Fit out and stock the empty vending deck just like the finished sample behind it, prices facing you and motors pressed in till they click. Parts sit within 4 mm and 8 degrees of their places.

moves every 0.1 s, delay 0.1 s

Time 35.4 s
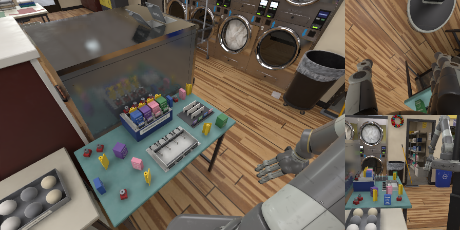C546 R631690334500600500400500504152t500408676i530590678m500590678r470590678e594541289 E502546

hold
R500502500
R500508500e500508500
R500516500e499516500
R499522500e500522500
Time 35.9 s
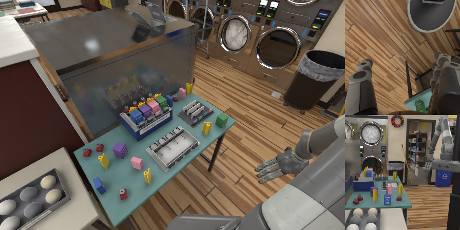C545 R631691334500600500400500504152t500408676i530590678m500590678r470590678e594540289 E502546

R499526500e502524502
R500525500e502523502
R501521500e501521500
R500519500e500520499
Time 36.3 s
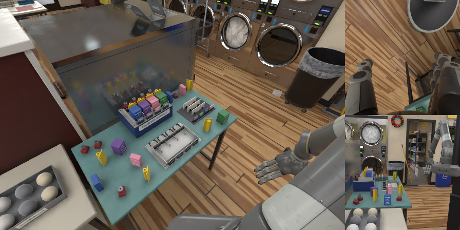C546 R631692334500600500400500504152t500408676i530590678m500590678r470590678e595542290 E502546

R499519500e499520500
R500520500e499520500
R500520500e500520499
R500515500e498518498
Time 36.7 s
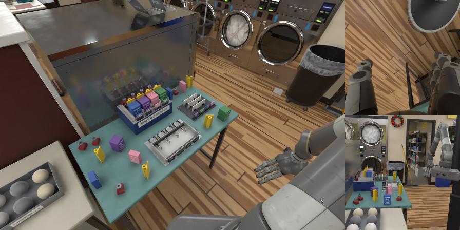C546 R631692334500600500400500504152t500408676i530590678m500590678r470590678e595541290 E502546

R500507500e496510497
hold
hold
hold
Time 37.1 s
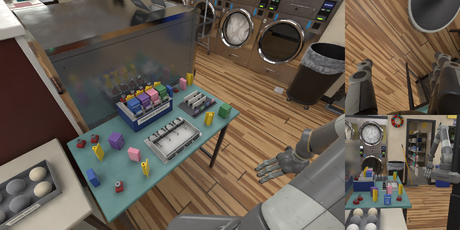C546 R631690334500600500400500504152t500408676i530590678m500590678r470590678e594541289 E502546

hold
hold
B500500495
B500500485
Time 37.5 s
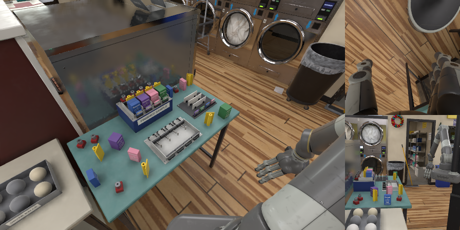C546 R631690334500600500400500504152t500408676i530590678m500590678r470590678e594541289 E502546

B500500470
R501500499 B500500457
B500500446
R501500499 B500500438
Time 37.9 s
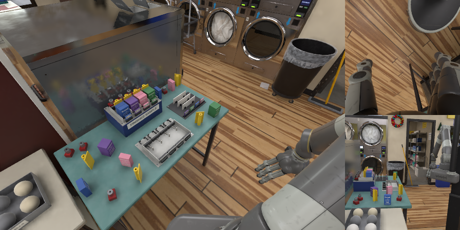C546 R631690334500600500400500504152t500408676i530590678m500590678r470590678e593541290 E502546

B500500431
B500500428
B500500427
B500500429
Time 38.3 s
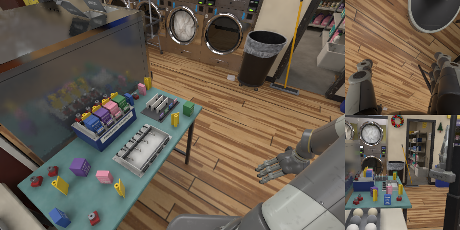C546 R631690334500600500400500504152t500408676i530590678m500590678r470590678e593541290 E502546

B500500434
B500500442
B500500452
B500500464
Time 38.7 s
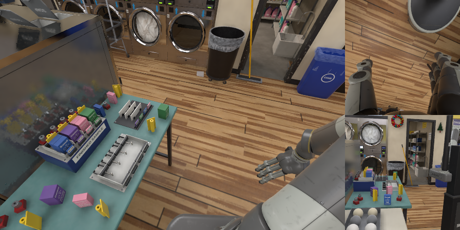C546 R631690334500600500400500504152t500408676i530590678m500590678r470590678e593541290 E502546

R499500500 B500500477
R499500501
R499500501 B504500499
R499500501 B510500501
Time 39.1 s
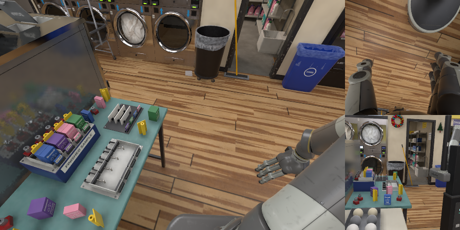C545 R631690334500600500400500504152t500408676i530590678m500590678r470590678e594541289 E502546

B518500500
B525500500
B532500500
B538500500
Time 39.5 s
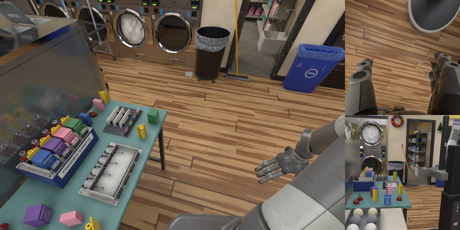C545 R631690334500600500400500504152t500408676i530590678m500590678r470590678e594541287 E502546

B544500500
B550500500
B555500499
B559500499
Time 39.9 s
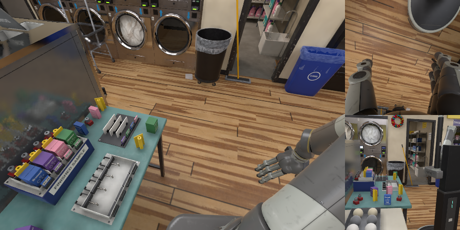C545 R631690334500600500400500504152t500408676i530590678m500590678r470590678e594541286 E502546

B563500499
B567500499
B569500499
B570500500
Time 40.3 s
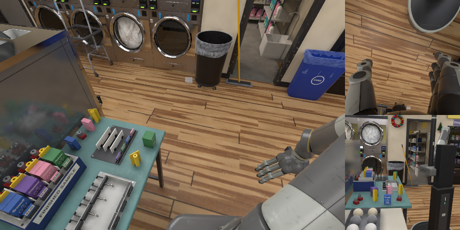C546 R631690334500600500400500504152t500408676i530590678m500590678r470590678e594541285 E502546

B571500500
B571500499
B571500499
B569500499
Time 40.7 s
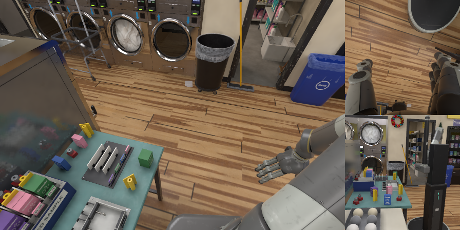C546 R631690334500600500400500504152t500408676i530590678m500590678r470590678e594541285 E502546

B567500499
B564500499
B560500499
B555500499
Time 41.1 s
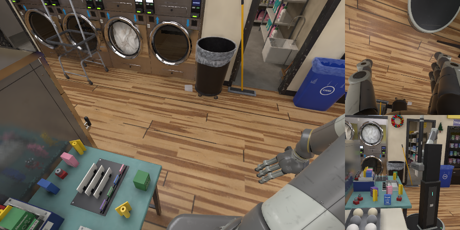C546 R631690334500600500400500504152t500408676i530590678m500590678r470590678e594541285 E502546

B551500500
B546500500
B539500500
B533500500
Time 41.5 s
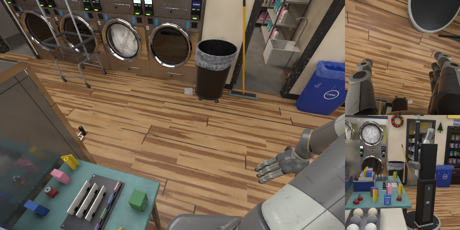C546 R631690334500600500400500504152t500408676i530590678m500590678r470590678e594541286 E502546

B526500500
B519500499
B512500499
B505500501
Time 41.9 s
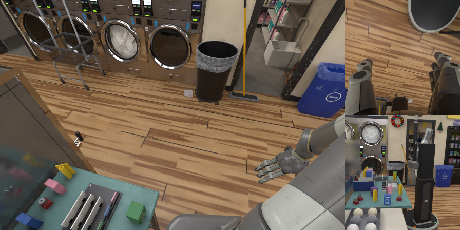C546 R631690334500600500400500504152t500408676i530590678m500590678r470590678e594541289 E502546

B500500505
B499500512
B500500522
R499500501 B500500531
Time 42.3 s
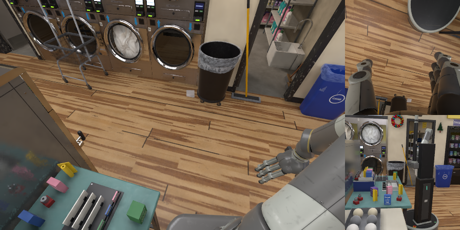C545 R631690334500600500400500504152t500408676i530590678m500590678r470590678e594541289 E502546

R499500501 B500500539
B500500546
B500500553
R499500501 B500500560
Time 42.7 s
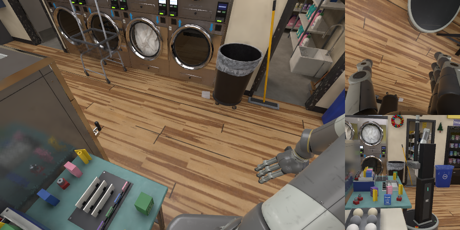C546 R631690334500600500400500504152t500408676i530590678m500590678r470590678e595541288 E502546

B500500566
B500500571
B500500574
B500500577
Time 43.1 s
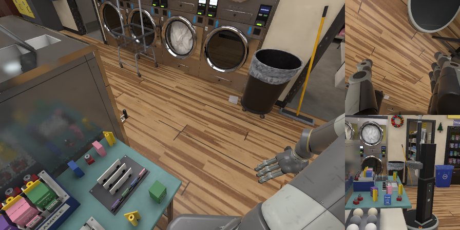C546 R631690334500600500400500504152t500408676i530590678m500590678r470590678e595541288 E502546

B500500580
B500500581
B500500581
B500500580
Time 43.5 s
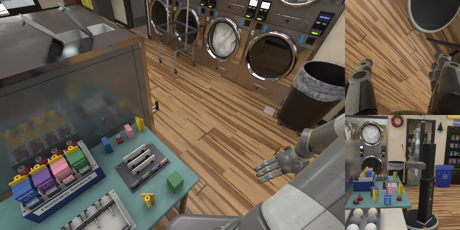C546 R631690334500600500400500504152t500408676i530590678m500590678r470590678e595541287 E502546

B500500578
B500500575
B500500572
B500500567
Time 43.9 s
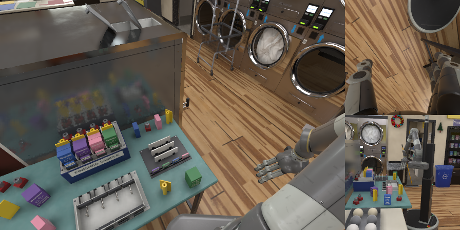C546 R631690334500600500400500504152t500408676i530590678m500590678r470590678e594541289 E502546

B500500561
B500500555
B500500548
B500500541
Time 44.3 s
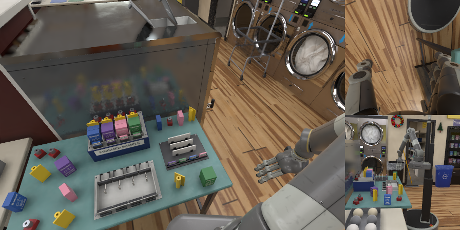C546 R631690334500600500400500504152t500408676i530590678m500590678r470590678e595541288 E502546

B500500532
R501500499 B500500524
B500500515
R501500499
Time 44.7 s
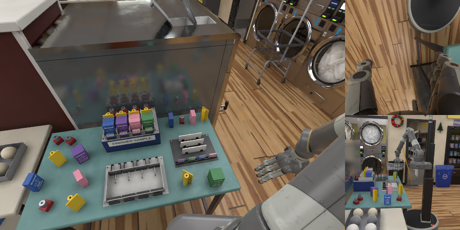C546 R631690334500600500400500504152t500408676i530590678m500590678r470590678e594541289 E502546

hold
hold
hold
B500500500 E506505
E525519
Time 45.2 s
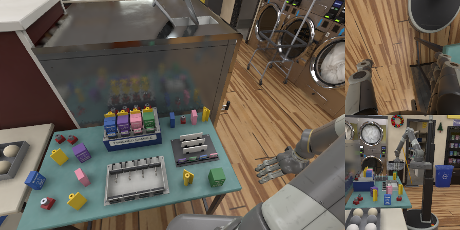C546 R631690334500600500400500504152t500408676i530590678m500590678r470590678e594541289 E502546

E546535
E554541
E541531
hold
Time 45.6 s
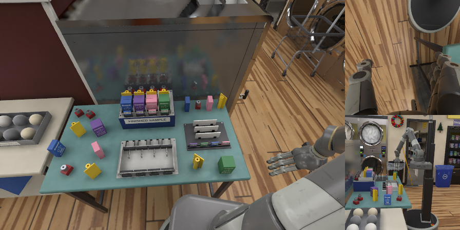C551 R643688320500600500401500516152t500408676i530590678m500590678r470590678e601539279 E509551

hold
hold
hold
hold
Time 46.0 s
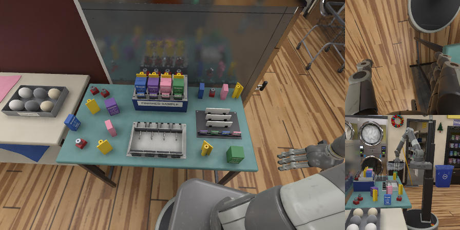C555 R652687305500600500404500526152t500408676i530590678m500590678r470590678e606537270 E515556

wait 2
Ri500505498r500505498
Ri500516492r500516492
Ri500522488r500522488
Ri500523486r500523486
Ri500516489r500516489
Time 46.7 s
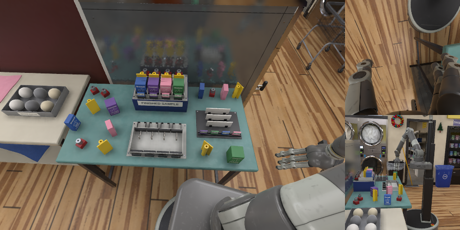C555 R652687305500600500404500527152t500408676i530603672m500590678r470603672e606537270 E515556

Ri500513490r500513490
Ri500509493r500509493
hold
R499500500t500504500m500497500
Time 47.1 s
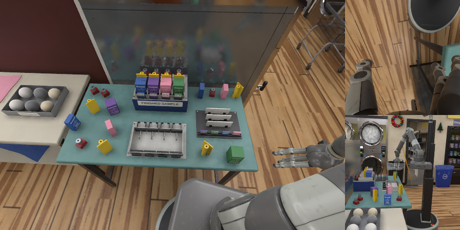C555 R652687305500600500404500527152t500407676i530623658m500590678r470623658e606537270 E515556

R493499502500503500500t500512500m500489500
R485497505500507500500m500488500
R477495509500512501500t500510499m500489499
R470494512500515501500t500508499m500490499
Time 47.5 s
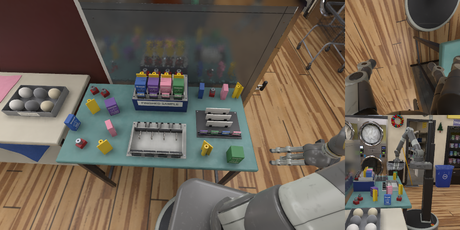C555 R647686307500600500406500534137t500418676i530624657m500579679r470624657e604536271 E515556

R463493517501519501500t500507500m500489500
R458491520501522502500t500507500m500488500
R456490523501523502500t500507500m500488500
R457491527501524502500t500507500m500488500
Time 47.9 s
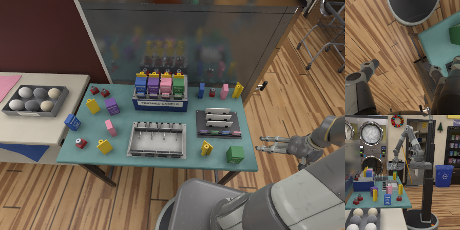C555 R633683313498600501418498557119t500425676i530624657m500568678r470624657e594531275 E515556

R459491529501524502500t500508500m500488500
R460491531502524502500t500508500m500488500
R461490533502525502500t500509500m500488500
R463490535502525502500t500509500m500488500
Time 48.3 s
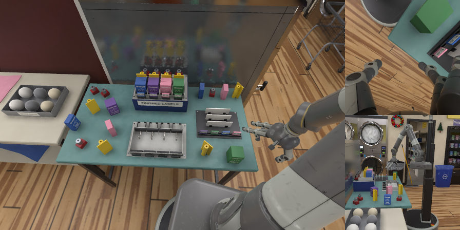C555 R612678328498600505449495586094t500434676i530624657m500552678r470624657e582528280 E515556

R466491538502524501500t500510500m500488500
R469492538502523501500t500510500m500488500
R473493536502521501500t500510500m500488500
R477495532502518500500t500509500m500488500
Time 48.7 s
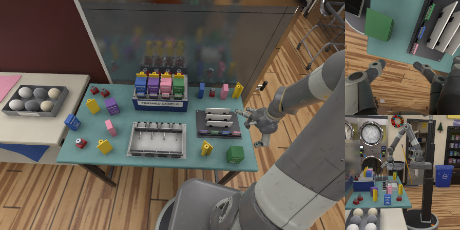C555 R598674344499600508484492598070t500444676i530624657m500538678r470624657e572526285 E515556

R482498527502515500500t500511500m500488500
R487501522502511500500t500512500m500495500
R493509513501506500500t500512500m500495500
R497517505500503500500t500512500m500497500
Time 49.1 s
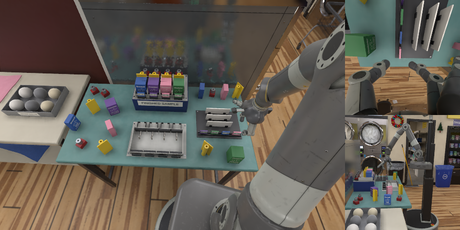C555 R591674355501599510504490599047t500456676i530624657m500526678r470624657e566528291 E515556

R500523501t500513500
R500526500t500513499
R500522500t500506498i500499501m500490497r500499501
R500515500t500503500i500500499m500499500r500500499
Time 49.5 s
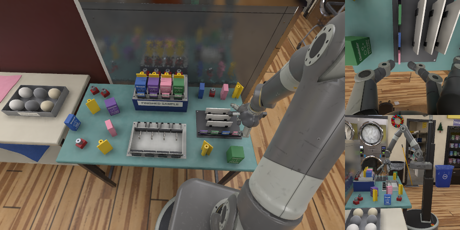C555 R590684356501600510506490599030t500470676i530624657m500524678r470624657e568532299 E515556

R500508499t500504499i500499500m500495498r500499500
R500504499t500512497i500495504m500487495r500495504
Rt500501500i500501499m500503501r500501499
Rt500500501i500502499m500507502r500502499
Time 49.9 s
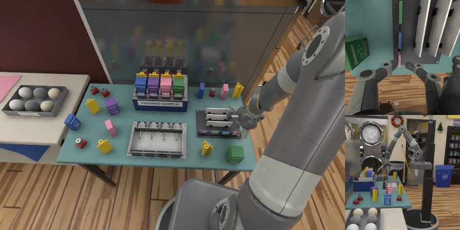C555 R590688356501599510506490599019t500474675i530623658m500517676r470623658e570535302 E515556

R500500500
hold
Rt500502501m500498501
R501502498501499501500t500505500m500496500
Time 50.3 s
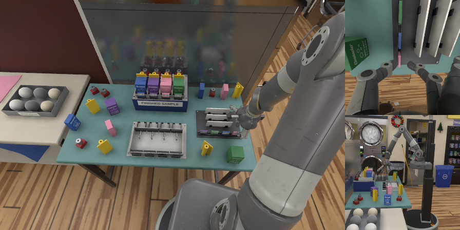C555 R590688356501599510506490599026t500474676i530625657m500523678r470625657e570535302 E515556

R501505496t500505500
R501508496500499500500t500506500m500495500
R500509499500499500500t500505500m500495500
R500509500t500505500
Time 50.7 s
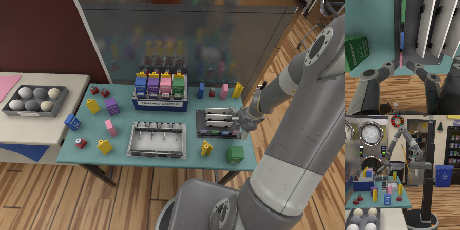C555 R591690355500599511505489599017t500479676i530625657m500519678r470625657e572536302 E515556

R501508499t500505500m500495500
R500505500t500505500m500495500
R499503500t500505500m500495500
Rt500505500m500495500
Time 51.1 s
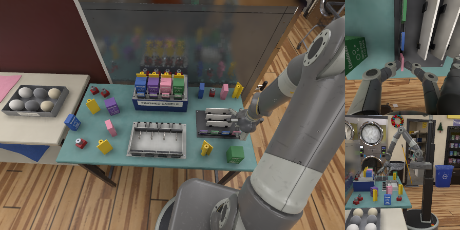C555 R591693355500599511504489599005t500485676i530625657m500513678r470625657e574537304 E515556

Rt500502499m500497499
Rt500505497i500497502m500490495r500497502
Rt500509495i500493506m500484492r500493506
R500499500t500511495i500493506m500483492r500493506
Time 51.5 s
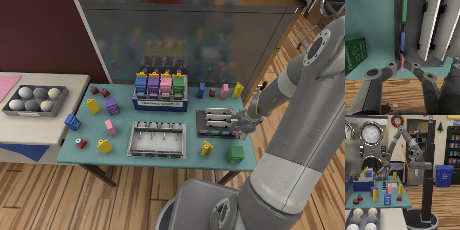C555 R591694355500599511504489599001t500486676i530623659m500511678r470623659e574538304 E515556

R501492500i500492506r500492506
R500484500i500492506r500492506
R499477500i500492506r500492506
R498473499i500492505r500492505
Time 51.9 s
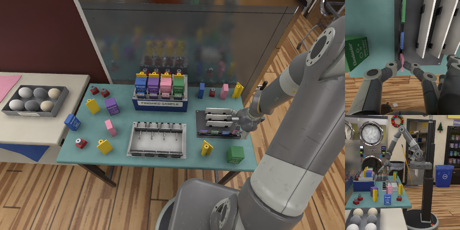C555 R591689355500599511504489599001t500487675i530614666m500511677r470614666e572536302 E515556

R490475497i500492505r500492505
R480480494i500492505r500492505
R469482491i500492505r500492505
R461482490
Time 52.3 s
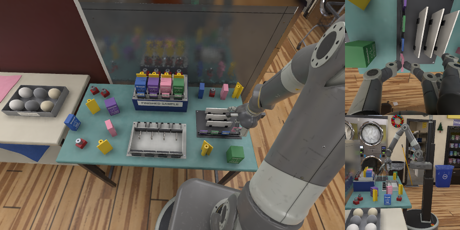C555 R584679353500599511505489599001t500487675i530604672m500511677r470604672e566529294 E515556

R456483487
R453485486
R452486486
R451485486
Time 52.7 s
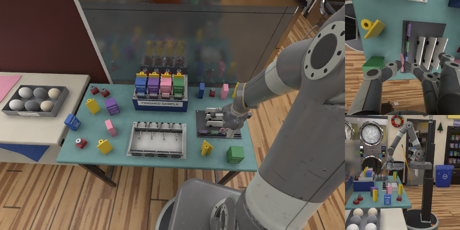C555 R567672348500599511504489599001t500487675i530600675m500511677r470600675e556523284 E515556

R452485486
R452487486
R451492486
R450497486
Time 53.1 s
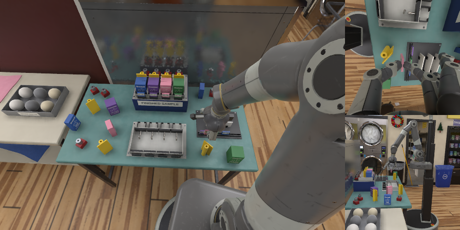C555 R543665341500599511505489599001t500487675i530599675m500511677r470599675e548519273 E515556

R450505486499500500500
R451511486
R452516486
R453517486
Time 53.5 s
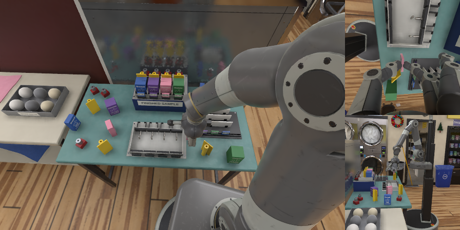C555 R521668334501599511505489599001t500487675i530599675m500511677r470599675e542519272 E515556

R453517486
R454517487
R459517488
R465516489
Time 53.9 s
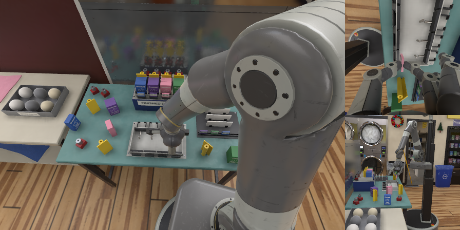C555 R501676329501599510505489599001t500487675i530599675m500511677r470599675e532522279 E515556

R474515492
R483515495
R492515497
R497514499
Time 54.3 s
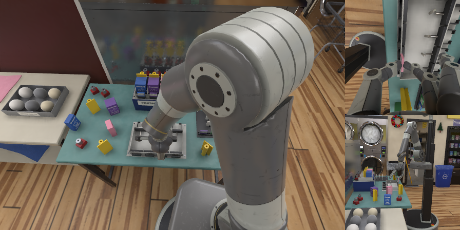C555 R491682326501599510505490599001t500487675i530599675m500511677r470599675e522526283 E515556

R500509500
hold
R501500500
R500500500
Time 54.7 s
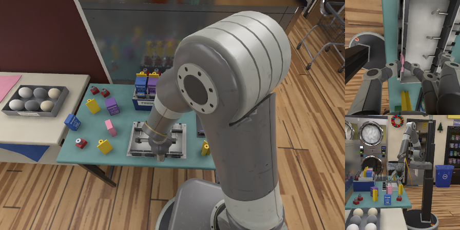C555 R490686325500599510505490599001t500487675i530599675m500511677r470599675e519529286 E515556

hold
hold
hold
R500501498501500501500
R499502496502500501500
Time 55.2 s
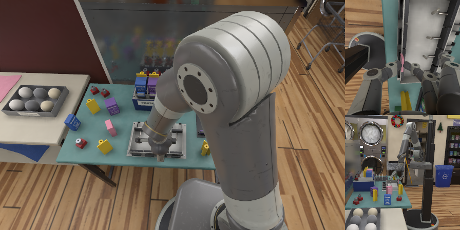C555 R490686325500599510505489599001t500487675i530599675m500511677r470599675e519529286 E515556

R500503496502500500500
R500504499
R501505500
R501506500
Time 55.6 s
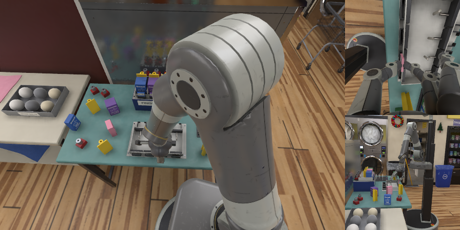C555 R490688324500599513505487599001t500487675i530599675m500511677r470599675e516529285 E515556

R500506499
R499506500
R500506500
R501507500
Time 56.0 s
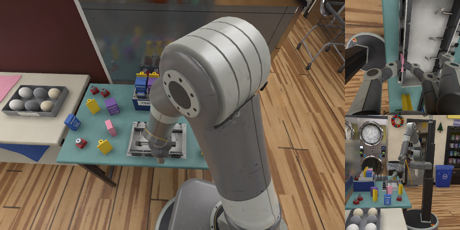C555 R490690324500599513505487599001t500487675i530599675m500511677r470599675e514531286 E515556

R501506500
R500503500
R500501500
hold
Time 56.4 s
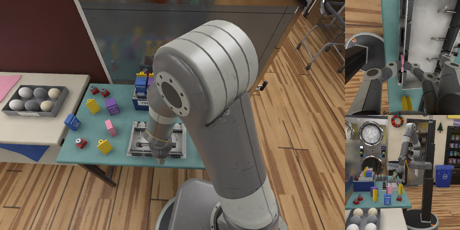C555 R490693324500599513505487599000t500487675i530599675m500511677r470599675e512532288 E515556

hold
R500501500t500505498m500492497
Rt500499500m500499500
Rt500498500m500501500
Rt500497500m500503500
Rt500496500m500504500
R500498500t500492500i500507496m500509500r500507496
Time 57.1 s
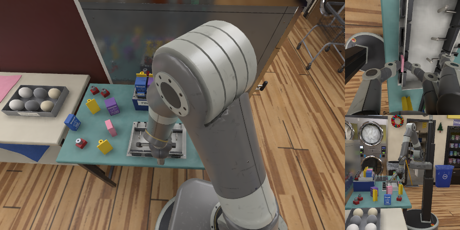C555 R490693324500599513505487599004t500485676i530599675m500512678r470599675e512532288 E515556

R500490500t500491500i500514491m500510500r500514491
R501483500i500515491r500514491
R502478500t500495500i500514490r500514490
R504477501i500512490r500513490
